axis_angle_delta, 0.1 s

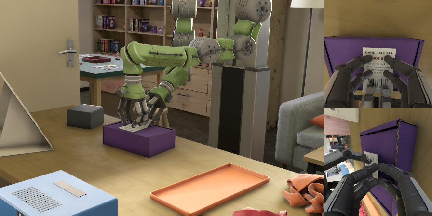R 542 67 853, 78 13 -61, -61 -10 -79, 0, tips 19 -6 146, 18 5 146, -18 5 146, -18 -6 146. L 606 79 853, 0 0 -100, 17 -98 0, 23, tips 19 20 147, 18 -19 147, -18 -20 147, -18 20 147. Base. Camera 1545 1281 1283, -65 -72 -24, -75 66 2

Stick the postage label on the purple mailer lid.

right position: 0.0 0.0 0.0; thumb: 0.0 0.9 -0.4; index: 0.0 -1.2 -0.5; middle: 0.0 -1.4 -0.7; ring: 0.0 1.6 -0.9
left position: -0.2 -0.1 -1.7; rotation: -0.92 -0.40 0.01 0.2; gripper: 2.3; thumb: 0.0 0.0 0.0; index: 0.0 0.0 0.0; middle: 0.0 0.0 0.0; ring: 0.0 0.0 0.0
base: 0.0 0.0 0.0
